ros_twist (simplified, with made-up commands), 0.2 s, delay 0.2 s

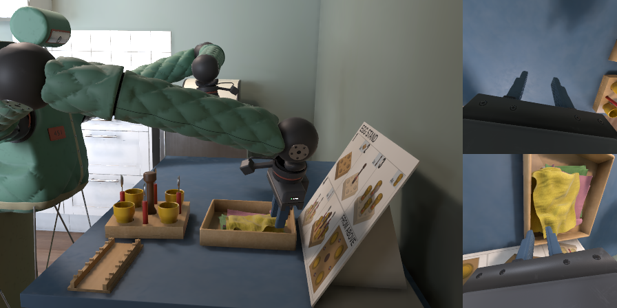R 900 -354 72, -17 37 -91, -39 83 40, 24. L 633 82 171, 11 1 -99, 0 -100 -1, 49. Base. Camera 994 -1276 419, -21 95 -22, 98 22 2

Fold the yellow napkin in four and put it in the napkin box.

right_twist: {linear: {x: -0.009, y: -0.025, z: 0.064}, angular: {x: -0.04, y: 0.01, z: 0.00}}
right_gripper: {position: 0.032}
left_twist: {linear: {x: 0.000, y: 0.000, z: 0.000}, angular: {x: 0.00, y: 0.00, z: 0.00}}
left_gripper: {position: 0.049}
cmd_vel: {linear: {x: 0.000, y: 0.000}, angular: {z: 0.00}}
